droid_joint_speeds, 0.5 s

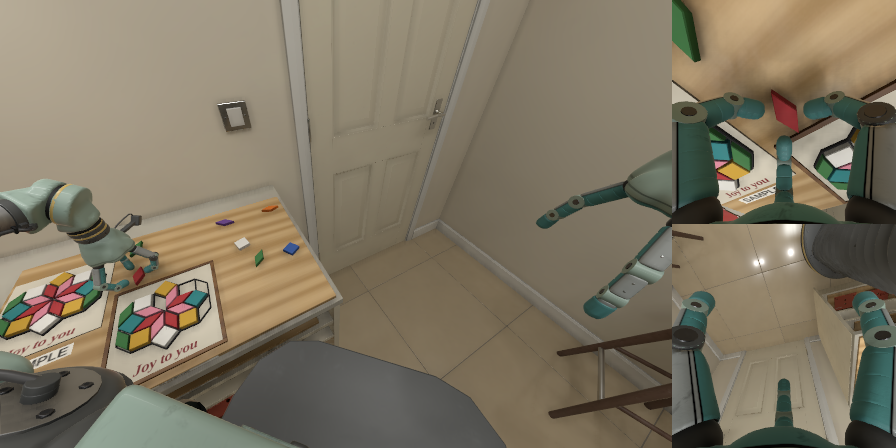R joints 122 53 -85 117 -109 136 108, 361 -254 298, 0 0 -100, 0 100 0, 142, tips 0 -82 147, 71 41 147, -71 41 147. L joints 44 100 -62 96 -109 85 -81, 290 624 25, 0 -1 -100, 60 -80 0, 44, tips 0 30 133, 26 -15 133, -26 -15 133. Torso joints 343. Base. Camera 104 24 524, 71 20 -68, 27 -96 0

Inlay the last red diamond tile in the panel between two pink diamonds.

[0.00, 0.00, 0.00, 0.00, 0.00, 0.00, 0.00, 0.00, 0.000, 0.000, 0.000, 0.000, 0.000, 0.000, 0.000, 0.000, 0.000, -0.01, -0.01, -0.03, -0.01, 0.01, -0.05, 0.02, 0.80, 0.000, -0.015, 0.000, -0.015, 0.007, 0.000, 0.015, 0.006, 0.000, 0.000, 0.000, 0.000, 0.000]
